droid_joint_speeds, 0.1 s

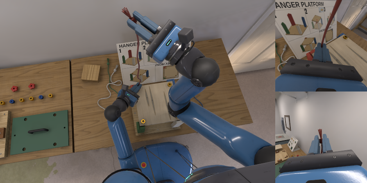R joints -36 55 130 8 -86 164, 502 129 1562, 71 69 17, 63 -72 29, 14. L joints 9 -5 129 47 -78 138, 509 120 1065, 65 -62 -44, -69 -72 0, 5. Torso joints 717. Base. Camera 175 172 1940, 33 -5 -94, -16 -99 -1

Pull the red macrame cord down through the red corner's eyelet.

[0.00, -0.01, 0.00, 0.00, 0.01, 0.00, 0.88, 0.00, 0.01, -0.04, 0.00, 0.02, -0.02, 0.66, 0.000, 0.000, 0.000, 0.00]
